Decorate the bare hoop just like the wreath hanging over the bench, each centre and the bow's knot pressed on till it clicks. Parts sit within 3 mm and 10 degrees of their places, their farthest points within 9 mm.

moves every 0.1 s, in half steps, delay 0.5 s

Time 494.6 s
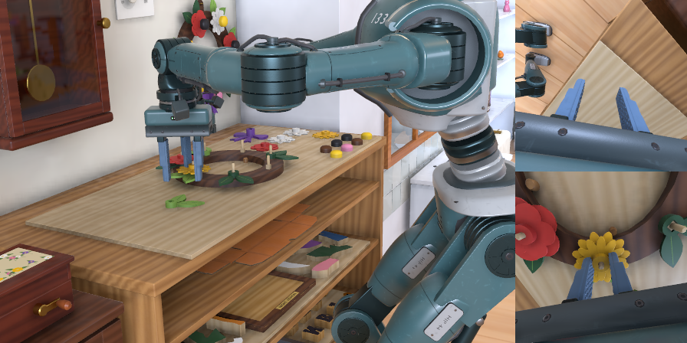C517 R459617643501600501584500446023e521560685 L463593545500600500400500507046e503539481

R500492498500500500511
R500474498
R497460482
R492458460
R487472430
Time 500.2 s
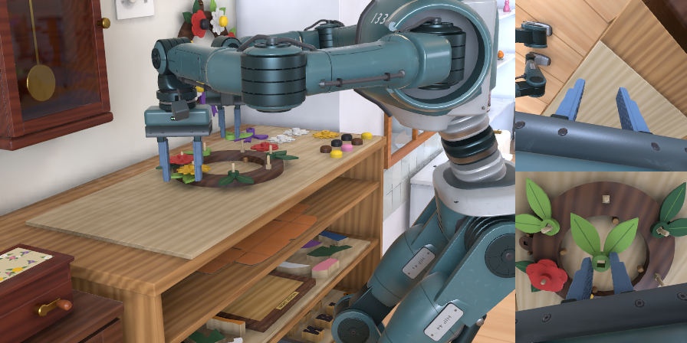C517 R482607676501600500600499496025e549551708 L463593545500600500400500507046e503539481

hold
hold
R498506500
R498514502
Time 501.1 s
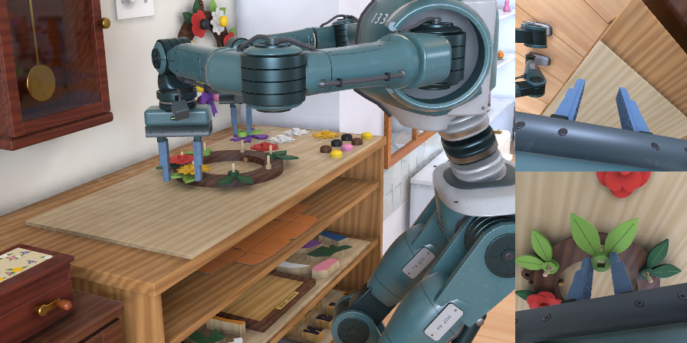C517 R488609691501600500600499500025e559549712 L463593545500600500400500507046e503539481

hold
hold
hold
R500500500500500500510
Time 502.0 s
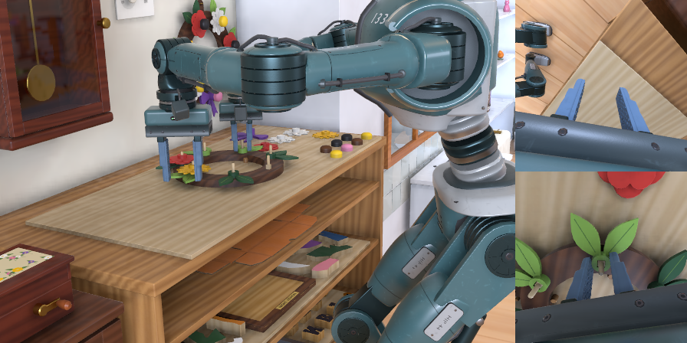C517 R488620691501600500600499500025e559552711 L463593545500600500400500507046e503539481

R502452504
R509436512
R515440525
R524458543
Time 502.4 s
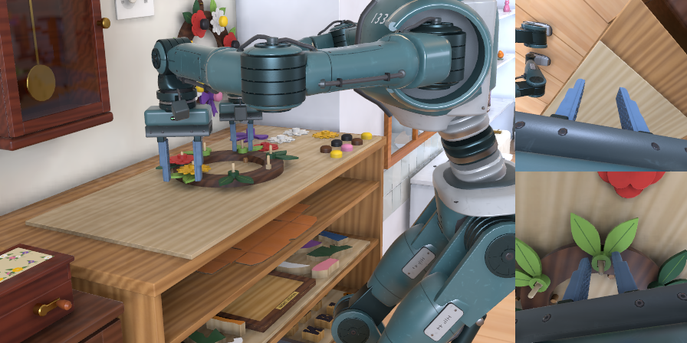C517 R488620691501600500600499500031e559552711 L463593545500600500400500507046e503539481

R535484561
R543508576
R546528582
R543542580
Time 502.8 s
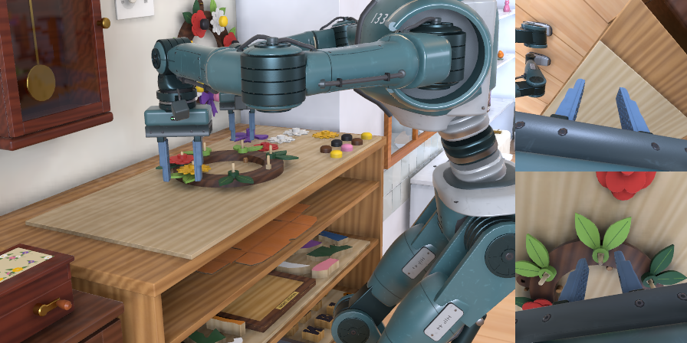C517 R488612692501600500600499500038e560549712 L463593545500600500400500507046e503539481

R535546563
R520542535
R509532514
hold
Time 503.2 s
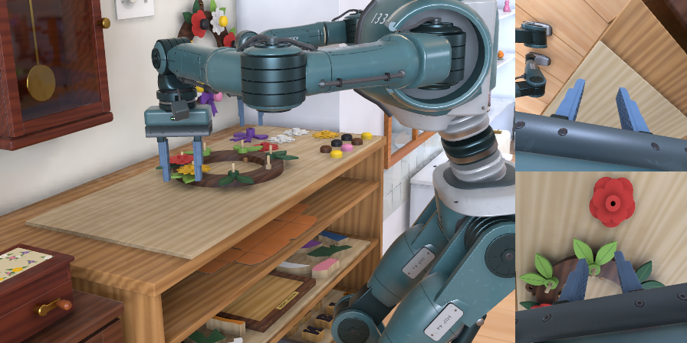C517 R495607705501600500600499500038e569545714 L463593545500600500400500507046e503539481

hold
hold
hold
R498516502
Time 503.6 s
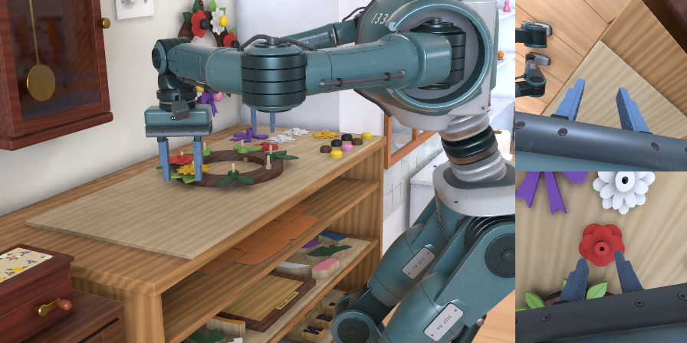C517 R502616717501600500600499500038e575544715 L463593545500600500400500507046e503539481

R500532502
R500536502
R500526500
R500514498
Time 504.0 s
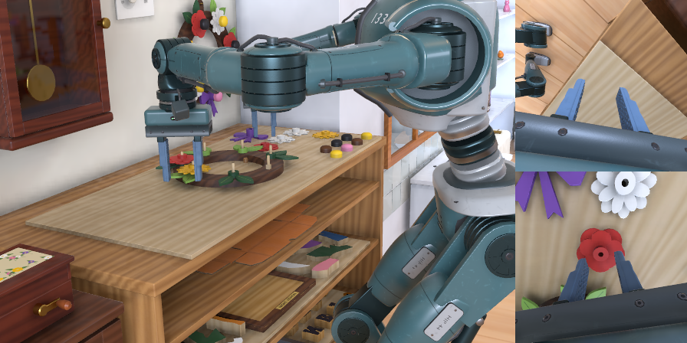C517 R503618718501600500600499500038e575544715 L463593545500600500400500507046e503539481

hold
hold
R500500500500500500462
hold
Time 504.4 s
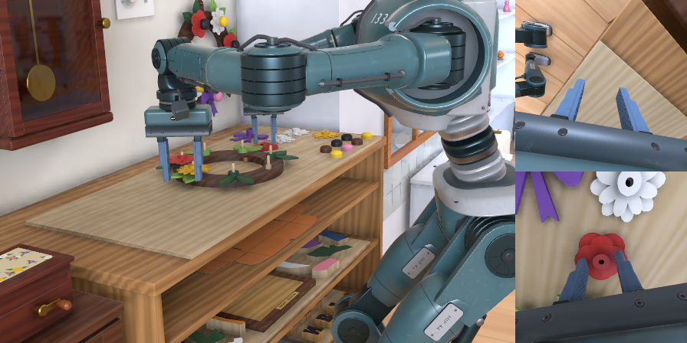C517 R503623718501600500600499500038e574545715 L463593545500600500400500507046e503539481

hold
hold
hold
hold
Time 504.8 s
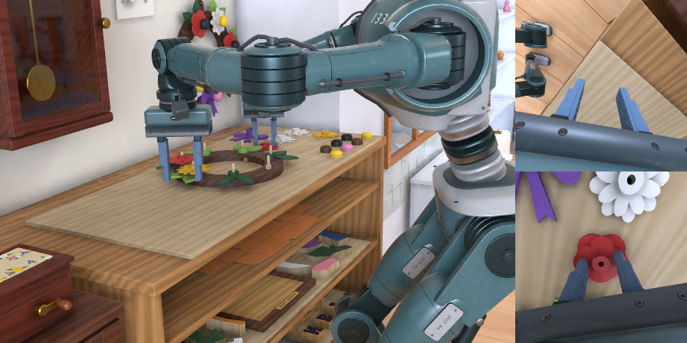C517 R503625718501600500600499500037e574546715 L463593545500600500400500507046e503539481

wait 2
R500486500
R498470498500498500500
R493454488500496500500
R487448475500492500500
R476450457500482500500
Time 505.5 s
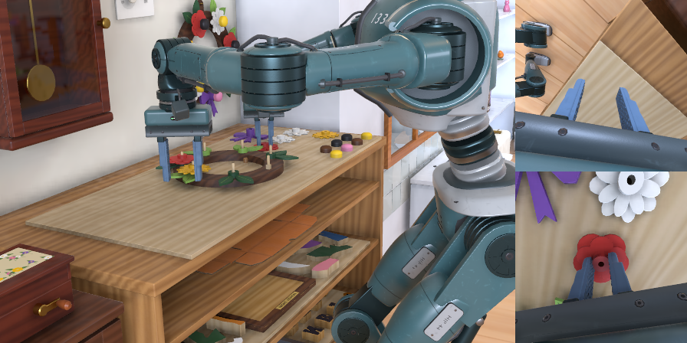C517 R503625718501600500600499500021e574546715 L463593545500600500400500507046e503539481

R467460441500472500500
R461468432500468500500
R461476428500468498500e454508494
R461482428500474500500
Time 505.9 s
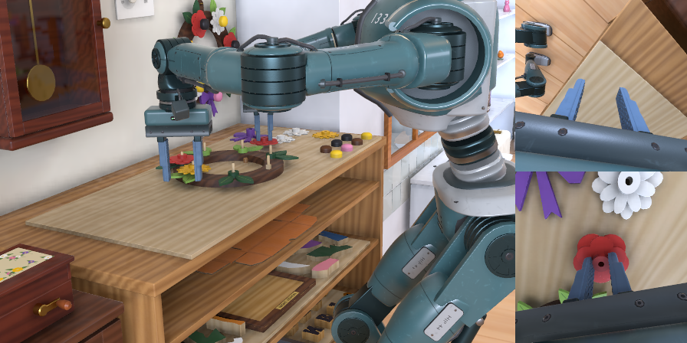C517 R502619717501600500600499501021e575545715 L463593545500600500400500507046e503539481

R463488432500480500500
R474500453500488500500
R485510475
R496510490
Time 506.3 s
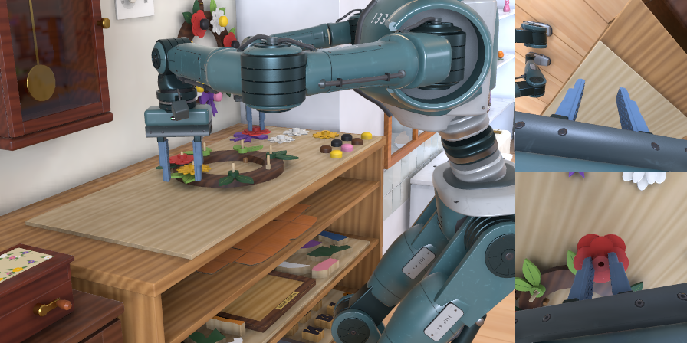C517 R496610706501600500598499519021e570546714 L463593545500600500400500507046e503539481

hold
R500500500
hold
hold
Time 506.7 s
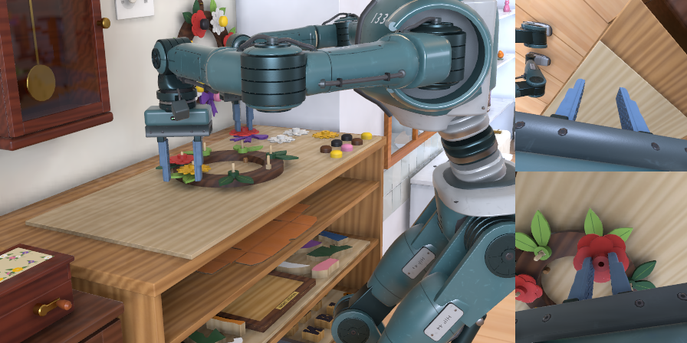C517 R488607692501600501594499534021e560548712 L463593544500600500400500507046e503539481

R500506500
R498512502500502498500
R498522500
R500528500
R500532500
R500530500
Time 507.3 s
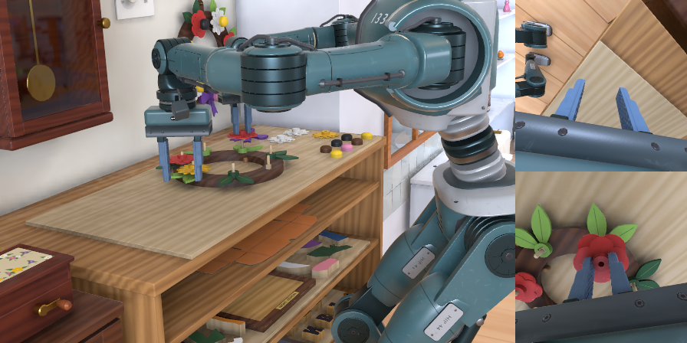C517 R488609691501600500594499534021e559549712 L463593545500600500400500507046e503539481

R500520500
hold
hold
R500500500500500500510
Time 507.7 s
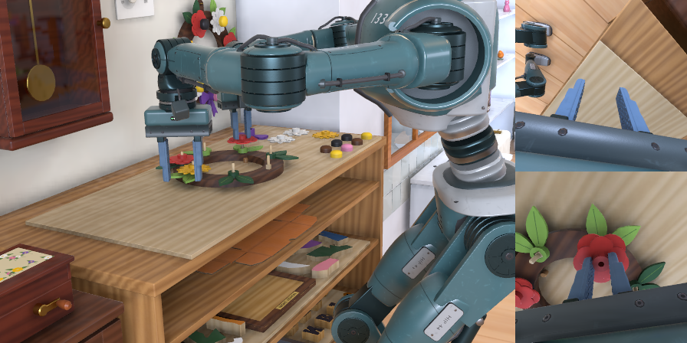C517 R488613691502600500594498533021e559550712 L463593545500600500400500507046e503539481

R500500500500500500508
hold
hold
R500496500500500500509
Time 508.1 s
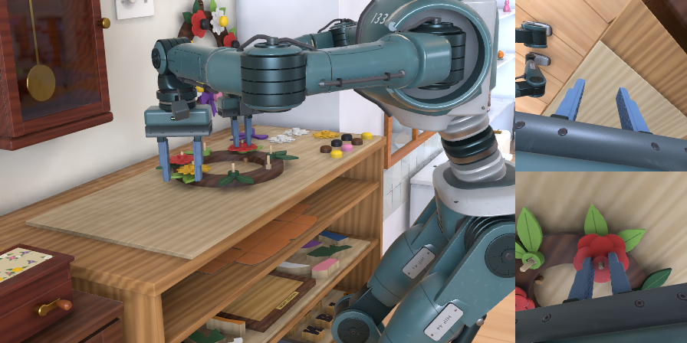C517 R488617691502600500594498533021e558551712 L463593545500600500400500507046e503539481

R502482500
R506464506
R527456525
R548458546
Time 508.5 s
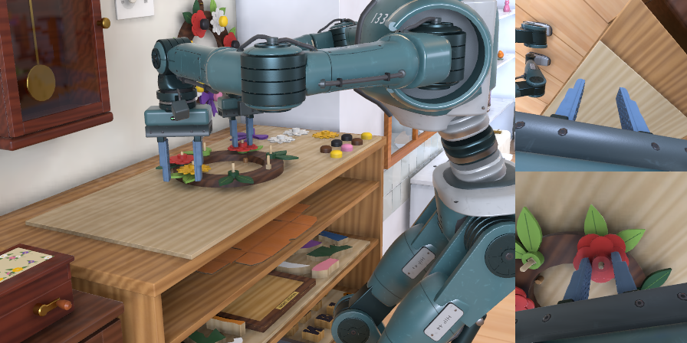C517 R488617691502600500594498533029e558551712 L463593545500600500400500507046e503539481

R567476561
R577496571
R581508575500500500500
R581512575
